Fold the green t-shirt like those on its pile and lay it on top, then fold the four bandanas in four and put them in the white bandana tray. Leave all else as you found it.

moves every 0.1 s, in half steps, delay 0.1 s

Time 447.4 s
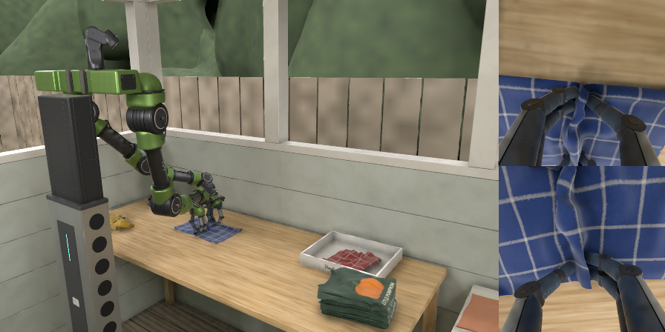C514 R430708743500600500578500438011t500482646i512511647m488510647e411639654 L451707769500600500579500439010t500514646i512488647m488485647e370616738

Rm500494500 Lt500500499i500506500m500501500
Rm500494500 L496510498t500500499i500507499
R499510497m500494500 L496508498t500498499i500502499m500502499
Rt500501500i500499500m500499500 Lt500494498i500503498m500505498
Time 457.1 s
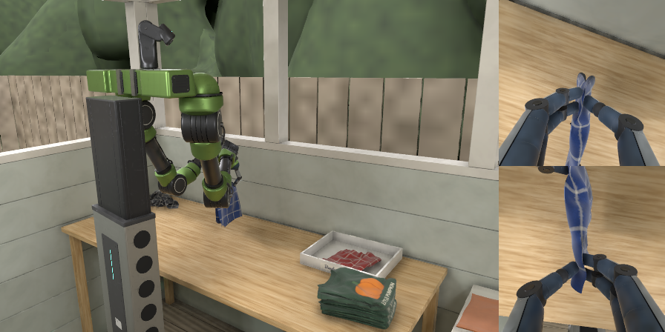C514 R464652730505599512590500457000t500488644i512505645m488502646e465625637 L479652761505599513591501458000t500509644i512493646m488491645e409631700

B504466490
B502477493
B502488496
B502494498
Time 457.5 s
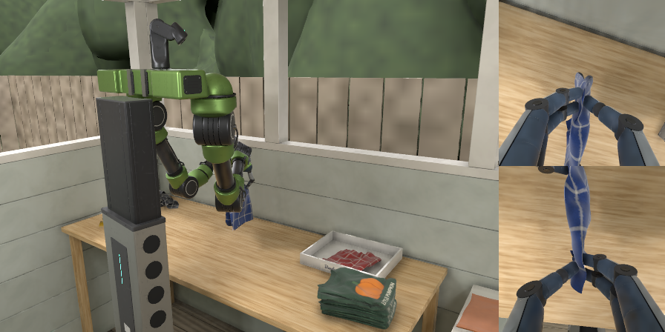C514 R477652720506599512589501455000t500488644i512505645m488502646e478626625 L493652750505599513589501455000t500509644i512493646m488491645e424631689

B504490497
B508480493
B512469489
B516459486
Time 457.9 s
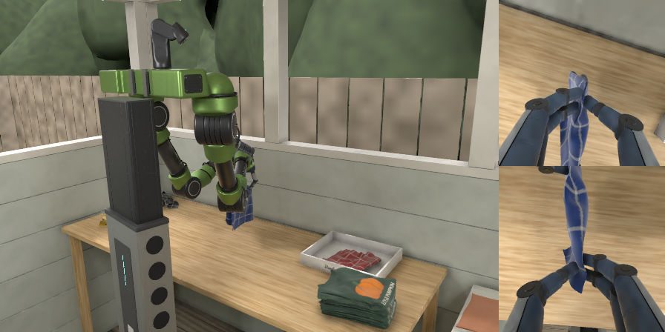C514 R482652718507599512589500454000t500488644i512505645m488502646e482625623 L498652748506599512589500454000t500509644i512493646m488491645e429631687

B519451484
B522444481
B523440479
B524436478
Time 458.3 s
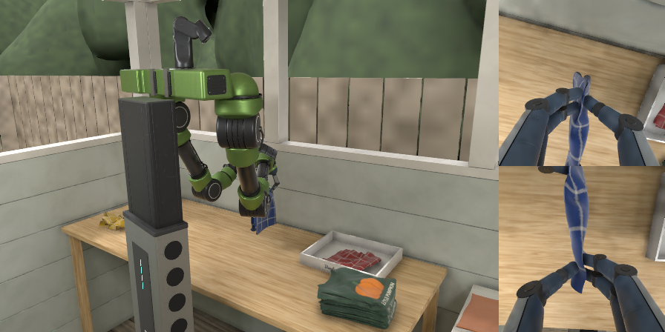C514 R509652703507599512586500449000t500488644i512505645m488502646e501625610 L526652732506599512586501450000t500509644i512493646m488491645e451631677

B525435478
B525435478
B524437479
B522440480
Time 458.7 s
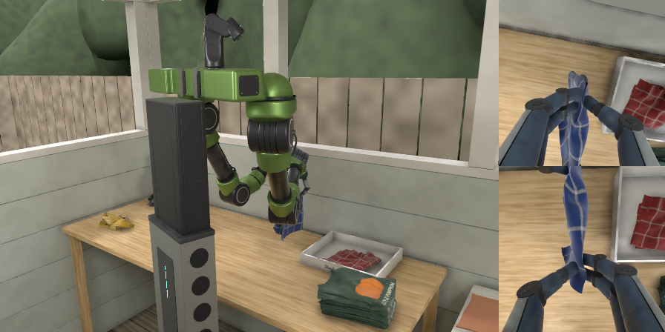C514 R545652681507599511582500443000t500488644i512505645m488502646e533626586 L564652708507599512583501444000t500509644i512493646m488491645e488631657

B520446482
B518454484
B515462487
B511472490
